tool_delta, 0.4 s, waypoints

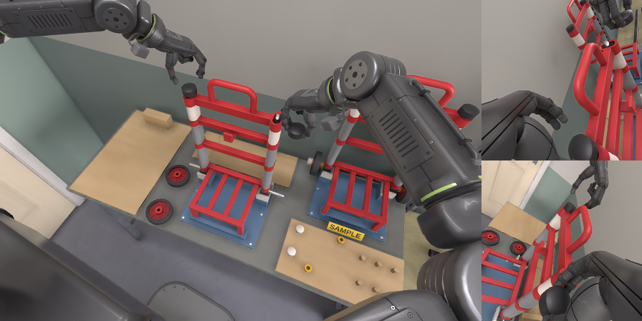R 121 427 375, 2 100 -2, -71 2 70, 29, tips 13 16 104, 20 57 105, 5 58 105, -9 35 47, -18 35 43. L -128 396 515, 0 100 0, -89 0 -45, 47, tips 12 -10 105, 20 -69 105, 6 -69 105, -8 -34 55, -18 -33 50. Base. Camera 890, 0 83 56, 100 0 0

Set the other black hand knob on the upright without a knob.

R487562479497501476485t500519496i499491497m500492497r500500500l500500500 L499500500500500500501t500500500i500500500r500500500l500500500 B500500500
